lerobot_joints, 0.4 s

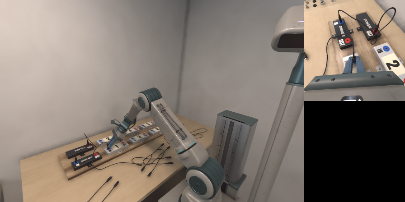R joints 84 49 -15 87 65 58 -124, 160 -613 64, 63 -16 -76, -23 -97 1, 11. Torso joints 516. Base. Camera 504 187 646, -63 -72 -30, -76 65 4
{"j1.pos": 84.3, "j2.pos": 48.7, "j3.pos": -14.6, "j4.pos": 87.3, "j5.pos": 64.7, "j6.pos": 58.5, "j7.pos": -123.6, "grip.pos": 10, "t1.pos": 515.8, "forward.pos": 0.0, "left.pos": 0.0, "turn_left.pos": 0.0}

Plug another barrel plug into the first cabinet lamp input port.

{"j1.pos": 84.0, "j2.pos": 49.7, "j3.pos": -14.7, "j4.pos": 87.2, "j5.pos": 64.5, "j6.pos": 57.7, "j7.pos": -123.6, "grip.pos": 0, "t1.pos": 514.8, "forward.pos": 0.1, "left.pos": 0.0, "turn_left.pos": 0.0}
